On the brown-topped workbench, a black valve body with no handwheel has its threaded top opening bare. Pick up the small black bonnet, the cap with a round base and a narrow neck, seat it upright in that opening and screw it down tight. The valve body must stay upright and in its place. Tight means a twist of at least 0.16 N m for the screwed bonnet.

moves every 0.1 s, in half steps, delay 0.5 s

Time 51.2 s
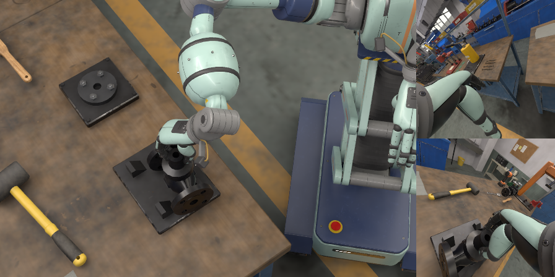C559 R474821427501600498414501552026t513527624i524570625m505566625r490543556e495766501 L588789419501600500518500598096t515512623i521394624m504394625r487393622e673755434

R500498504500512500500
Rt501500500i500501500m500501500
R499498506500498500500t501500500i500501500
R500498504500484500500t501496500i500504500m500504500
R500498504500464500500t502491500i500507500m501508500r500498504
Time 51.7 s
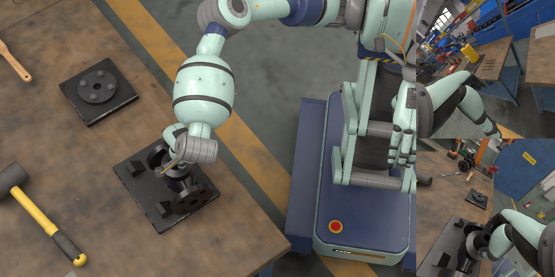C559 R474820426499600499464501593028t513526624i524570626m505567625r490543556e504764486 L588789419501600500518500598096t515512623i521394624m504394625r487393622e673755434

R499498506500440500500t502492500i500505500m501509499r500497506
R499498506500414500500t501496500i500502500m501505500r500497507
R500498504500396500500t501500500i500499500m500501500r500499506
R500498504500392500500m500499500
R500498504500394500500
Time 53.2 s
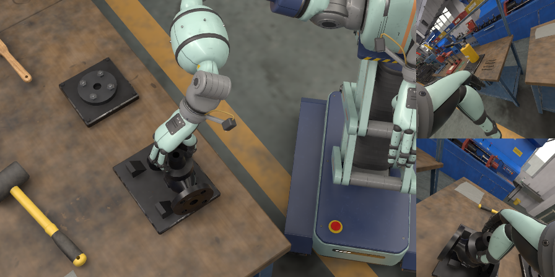C559 R474820426501600498411500455045t515517624i524577626m506577625r490540566e486778526 L588789419501600500518500598096t515512623i521394624m504394625r487393622e673755434

R500500507500418500500
R502498506498420501500
R502498506498420501500e508450435
R502498506500420500500t500501500i500497500m500498500
R503498505500426500500t500505500i500494500m500495500
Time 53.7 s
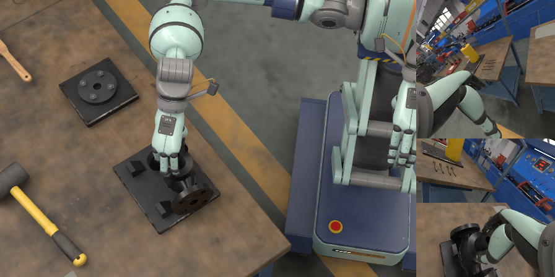C559 R474820426502600500479501402045t515517624i524577626m506576625r490540566e483793532 L588789419501600500518500598096t515512623i521394624m504394625r487393622e673755434

R503498505500436500500i500494500m500495500
R503498505500454500500t500504500i500494500m500495500
R502498506500474500500t500504500i500494500m500495500
R502498506500488500500t500499500i500496500m500495500
Ri500499499m500495500
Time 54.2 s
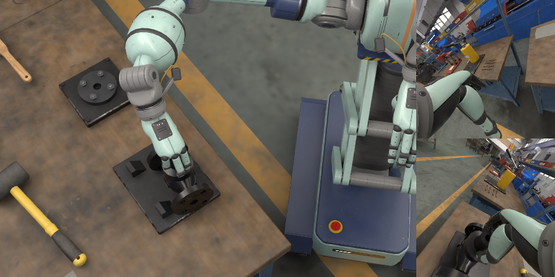C559 R473821427501600501550501414044t515517624i524576626m506576625r490540566e484785524 L588789419501600500518500598096t515512623i521394624m504394625r487393622e673755434

Rt500507499i499494499m500498499
Rt501520496i498489497m500493497r500500498
R500498507500504500500t502530491i498483495m500487494r500500497
R500498507500524500500t502526492i498485495m500488495r500500497
R500498507500546500500r500500497
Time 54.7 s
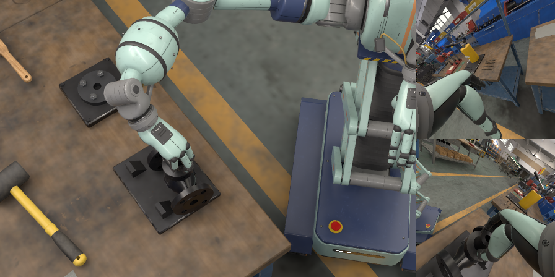C559 R473820426501600501578500437033t515522624i524570626m506569625r490540566e486781513 L588789418501600500518500598096t515512623i521394624m504394625r487393622e673755434

R500498507500566500500t503523493i497486496m499489496r500500497
R500498507500578500500t503522494r500500497
R500498507500582500500t503525493i498485496m499488496r500500497
R500498507500582500500t503528491i498483495m499487495r500501497
R500498507500580500500t503529490i498482494m500486494
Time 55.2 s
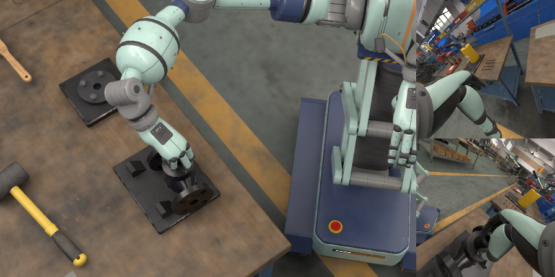C559 R473821426501600501574500433029t515523624i525568626m507567625r490540563e486781515 L588789418501600500518500598096t515512623i521394624m504394625r487393622e673755434

R502498506500580500500r500501498e500500504
R502498506500582500500t503530490i497483495m500487495r500501498
R502498506500582500500
R500498507500584500500
R500498507500586500500r500502499
